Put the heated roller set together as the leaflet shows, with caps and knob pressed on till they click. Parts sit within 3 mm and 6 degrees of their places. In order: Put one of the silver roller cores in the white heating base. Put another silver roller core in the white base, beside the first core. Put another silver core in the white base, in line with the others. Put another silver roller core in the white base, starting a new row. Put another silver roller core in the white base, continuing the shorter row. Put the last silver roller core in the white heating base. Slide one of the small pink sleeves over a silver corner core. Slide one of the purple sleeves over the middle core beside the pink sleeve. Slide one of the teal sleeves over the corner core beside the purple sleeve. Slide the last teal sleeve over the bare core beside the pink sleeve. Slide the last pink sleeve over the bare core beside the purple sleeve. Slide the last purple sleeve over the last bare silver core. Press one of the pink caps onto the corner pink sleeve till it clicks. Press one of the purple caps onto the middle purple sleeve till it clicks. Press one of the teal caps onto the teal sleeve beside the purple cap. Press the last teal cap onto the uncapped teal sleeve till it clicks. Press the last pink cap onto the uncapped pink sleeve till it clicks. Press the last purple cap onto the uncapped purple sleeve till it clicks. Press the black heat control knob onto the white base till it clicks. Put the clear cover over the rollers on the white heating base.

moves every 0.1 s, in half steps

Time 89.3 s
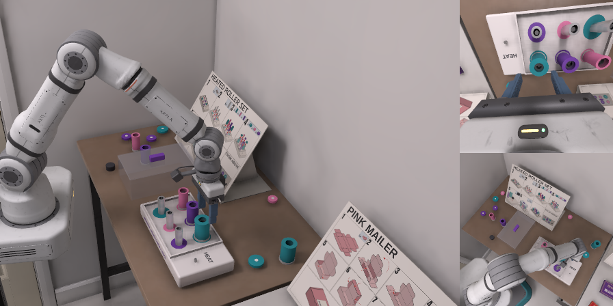C534 R497738529501600500455500589061e419626537

R594486487504498495500
R608506485502498494500
R611518484503498492500
R611526484503498492500
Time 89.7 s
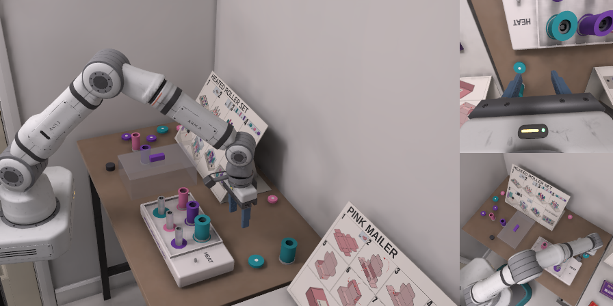C534 R520739526505600503454500589061e433636535

R611528484503498492500
R611530484503498492500
R611534484503496492500
R605536485503496492500
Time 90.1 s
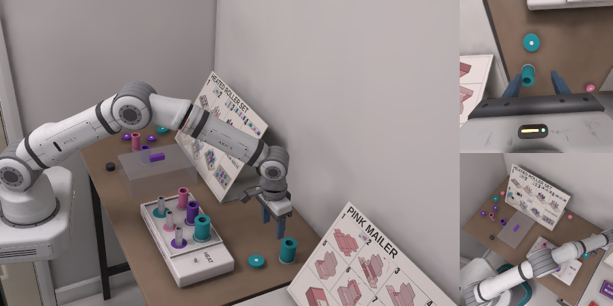C534 R544746523509599506452499588061e449655532

R580534488503498492500
R552530492
R526518495
R508508499500500497500
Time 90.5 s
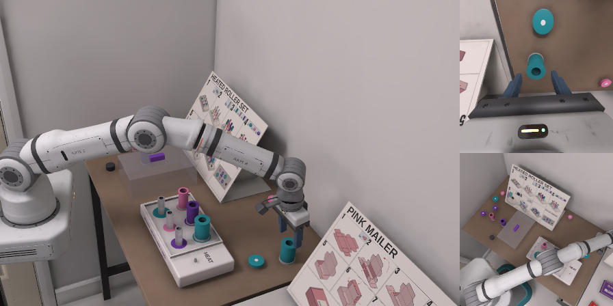C534 R554751521511599507451499587061e458671530

hold
hold
hold
hold
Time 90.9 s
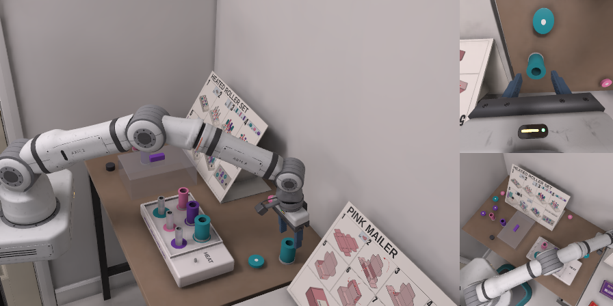C534 R554751521512599507451500587061e457670530

hold
R501512498
R501526498
R500536500
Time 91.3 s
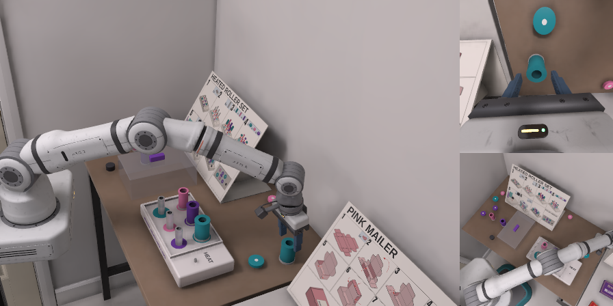C534 R554755521512599507451500587061e458672530

R500536500
R500530500
R500520500
R500508500
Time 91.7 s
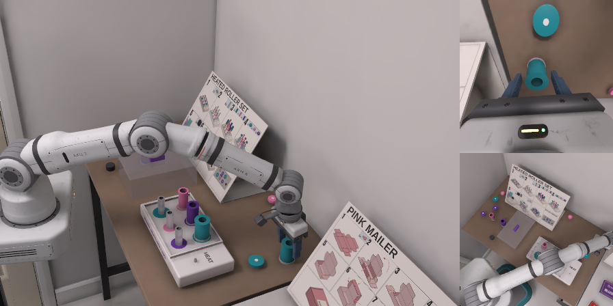C534 R554761521512599507451500587061e459674530

hold
hold
R500500500500500500460
R500498500500500500460
R500498500500500500460
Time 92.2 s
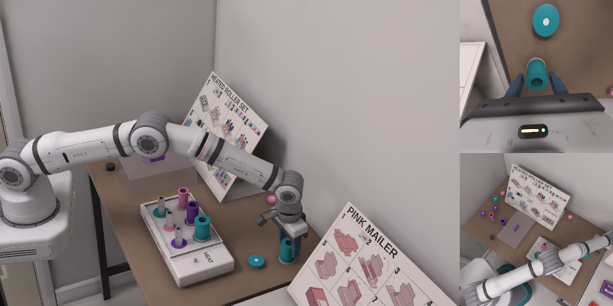C534 R554761521512599507451500587049e459675530

R498498499500500500460
R498500499500500500460
R500500500500500500490
R500500500500500500490
R499500502500500500490
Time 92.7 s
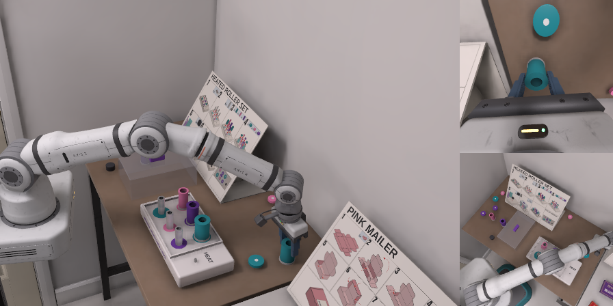C534 R554761521512599507451500587044e459675530

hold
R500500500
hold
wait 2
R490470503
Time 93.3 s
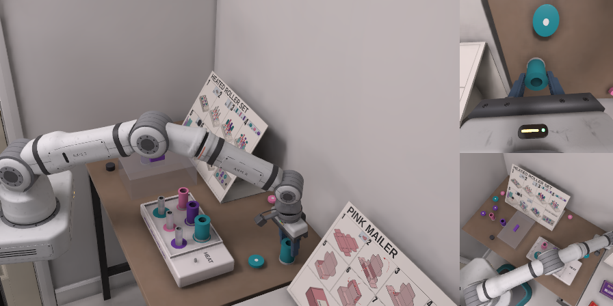C534 R554761521512599507451500587044e459675530

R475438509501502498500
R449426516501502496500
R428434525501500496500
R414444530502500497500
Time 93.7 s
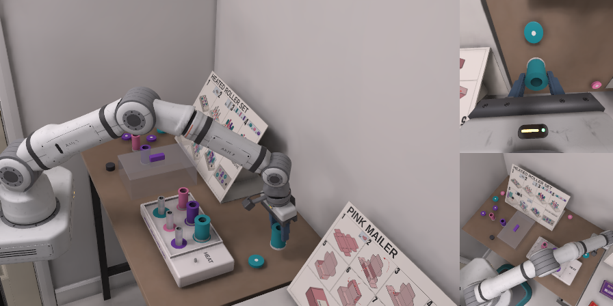C534 R544747524515599507452501588044e449656532

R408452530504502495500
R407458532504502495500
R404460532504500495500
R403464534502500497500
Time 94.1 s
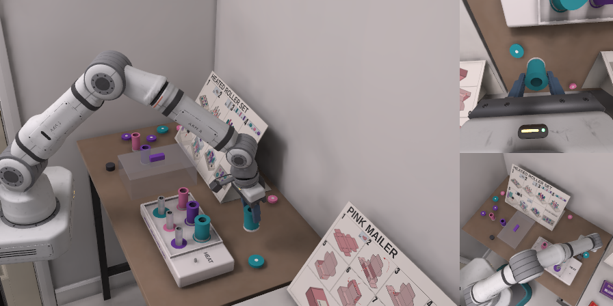C534 R524738531520598510453501588044e431635535

R403468534502502497500
R403470534504502495500
R403470534504502495500
R403472534504500495500
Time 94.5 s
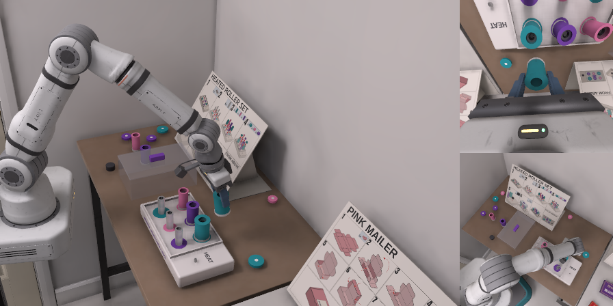C534 R502731538524597511454501589044e412622539

R403474534504500495500
R400478534504502495500
R400480534504502495500
R400486534504500495500
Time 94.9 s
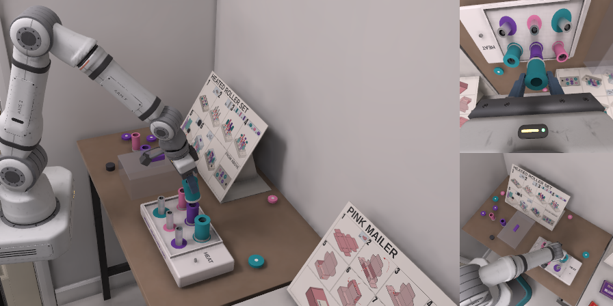C534 R480726545528595513455501590043e390614542

R402494535504500495500
R408508530504502495500
R421522527502502497500
R452528516501500498500
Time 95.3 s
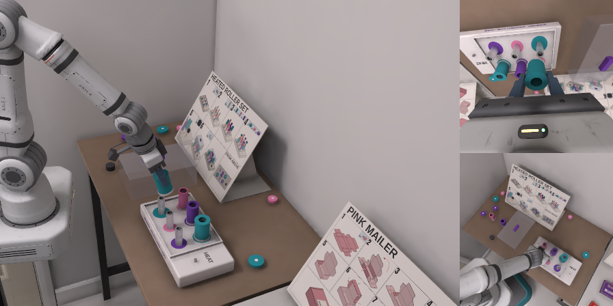C534 R460727552532593515456501590043e371612543

R481526505
R496520502
R502514501
R500508500
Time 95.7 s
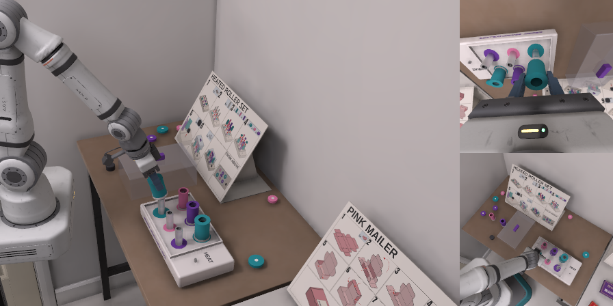C534 R458732553532593515456500590043e373612544

R500504500
hold
hold
R500500500
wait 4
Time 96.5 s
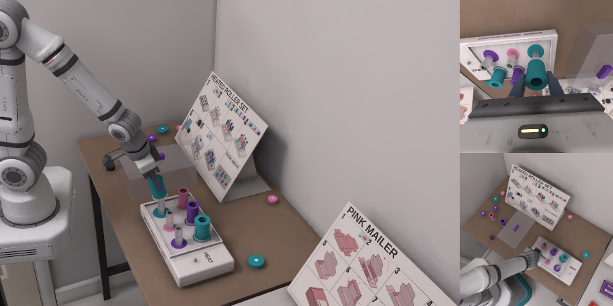C534 R458733553532593515456500590043e373612544

R500508500
R500514500
R502514501
R502508501
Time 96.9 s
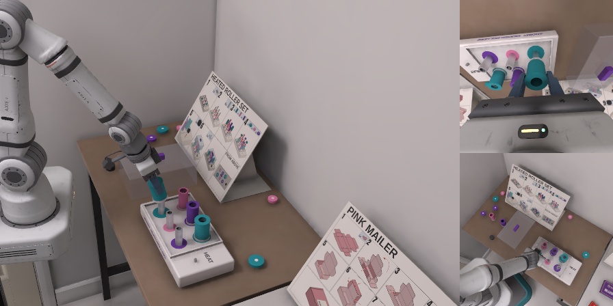C534 R458735553532593515456500590043e376612544

R504502501
R506500502
R506504502500500503500
R503506502497500508500
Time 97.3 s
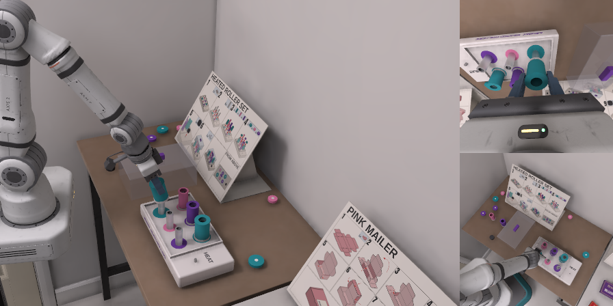C534 R459736553531594515456500590043e378612544

R503508502495500514500
R506510502492500517500
R506518502491500518500
R506526502491500518500
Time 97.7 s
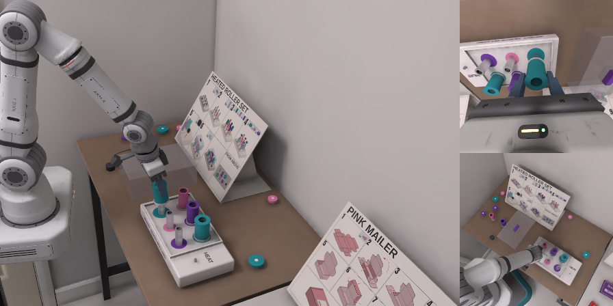C534 R460738554520597510456500590043e385613544

R504534501493500512500
R502538501495500509500
R502538501
R502532501
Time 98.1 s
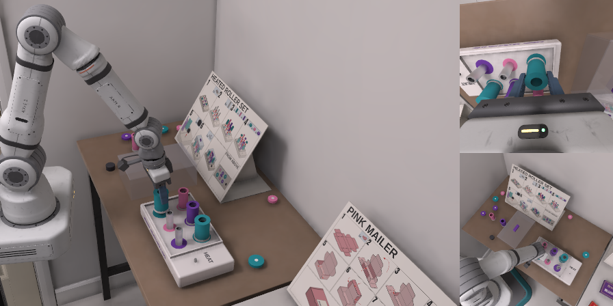C534 R461746554513599506456500590043e395616546

R500520500
R498510499
hold
hold
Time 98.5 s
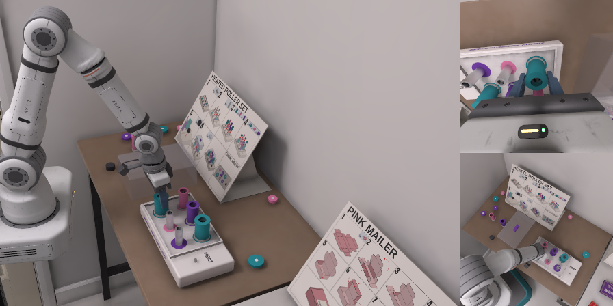C534 R461749554513599506456500590043e398616546

R500502500500500500513
hold
hold
hold
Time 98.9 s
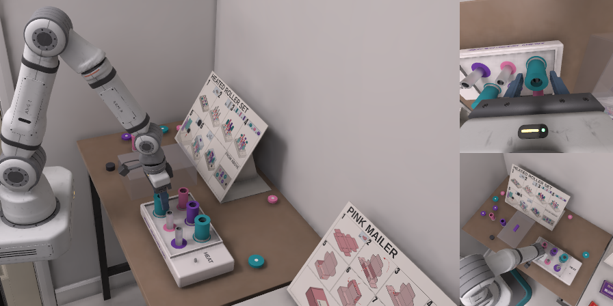C534 R461749554513599506456500590056e398616546

hold
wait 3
R500462500
R498428506500500500492
R486424532499500502500
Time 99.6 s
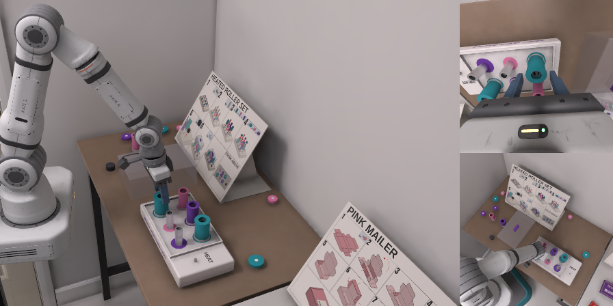C534 R461742555513599506456500590055e391614545

R478440561
R475462584499498504500
R469482600499498504500
R464498606499498504500
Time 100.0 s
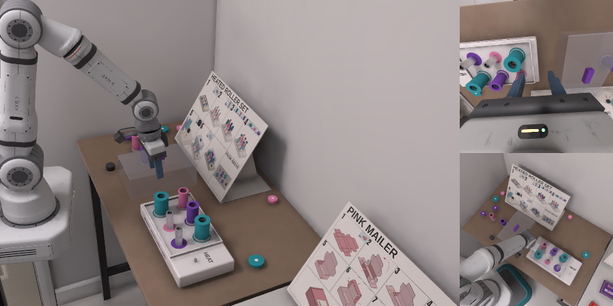C534 R455732571511599505455501589048e382613548

R464508609499498504500
R465514607499498504500
R465518607499498504500
R464520606499498504500
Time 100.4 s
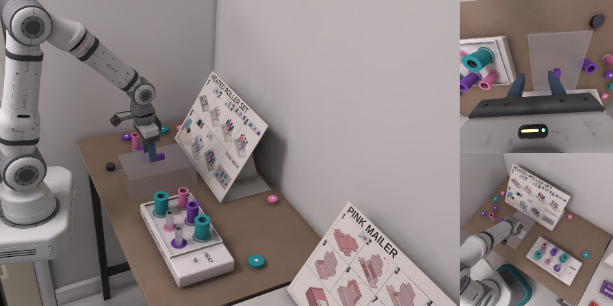C534 R447735594508600503454501589048e384614555

R464524606501498506500
R465524604501498506500
R467526606
R464526606499500504500
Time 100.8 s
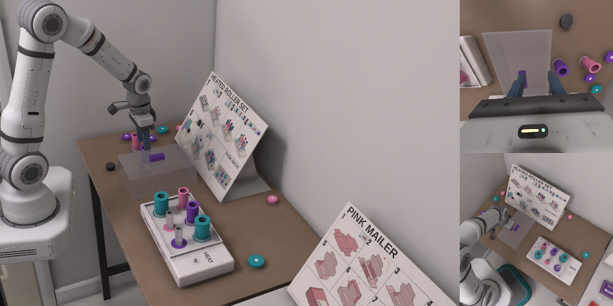C534 R439740617505600502453501588048e389617567

R464526606499498504500
R467528606501498506500
R466530603501498506500
R466532600499498504500
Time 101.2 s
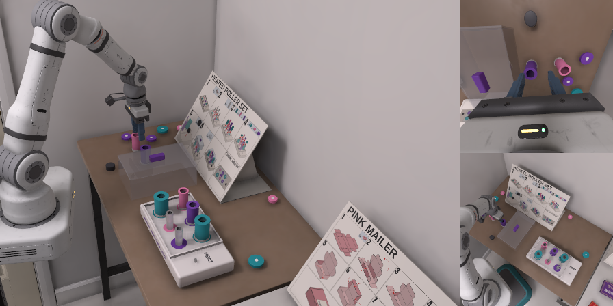C534 R431745639502600501452500588048e393623582

R468532594499498504500
R479528567
R487520536
R495510514
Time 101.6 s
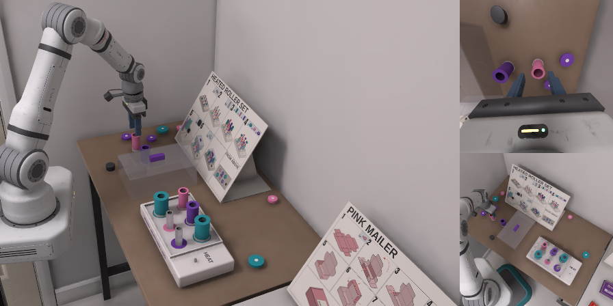C534 R426751654500600499452501587048e394629593

R499504504
hold
hold
hold
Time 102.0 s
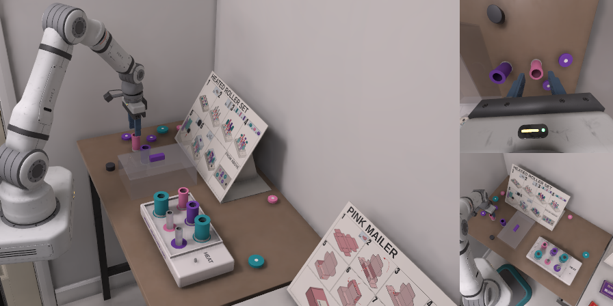C534 R426751654500600500452500587048e394629594

R500512500
R503526500
R503534500
R502534501
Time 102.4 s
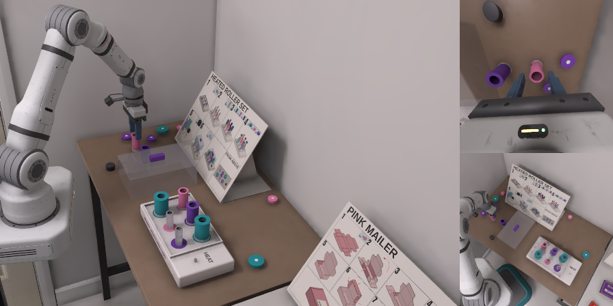C534 R426756654500600500452500588048e395631596

R500528500
R500520500
hold
R498502499
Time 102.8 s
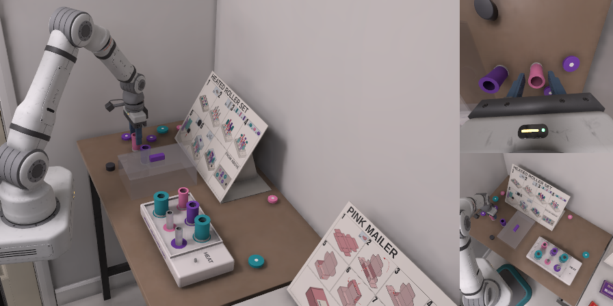C534 R426761654500600500452500588048e397633599

R498500499500500500460
R500500500500500500460
R500500500500500500460
R500500500500500500463
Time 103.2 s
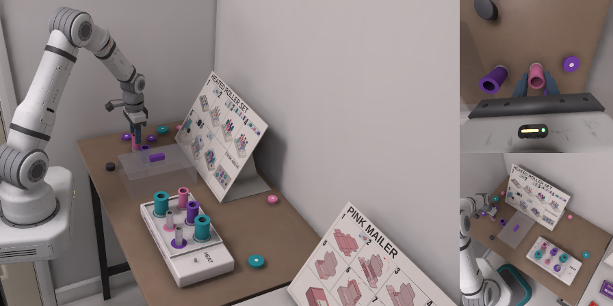C534 R426761654500600500452500587031e397633599

hold
hold
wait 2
R502462494
R505426484
